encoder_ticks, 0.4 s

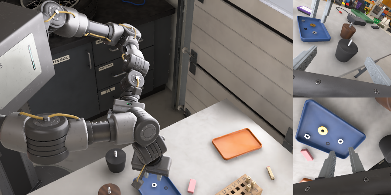R joints 97 1 -109 56 -67 27 48, 629 -23 74, -5 25 -97, -98 -20 0, 30. L joints 37 49 -54 123 -29 -6 -111, 471 86 82, 32 -89 -32, -91 -39 16, 110. Torso joints 681. Base. Camera 914 -672 1063, -32 66 -68, 90 43 0
3153,2060,812,2680,1284,2353,2591,30,2474,2610,1431,3443,1717,1984,790,110,681,0,0,2048

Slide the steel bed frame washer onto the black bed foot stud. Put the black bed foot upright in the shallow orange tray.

3153,2060,812,2680,1284,2352,2591,30,2492,2566,1392,3448,1741,1966,675,110,682,0,0,2048
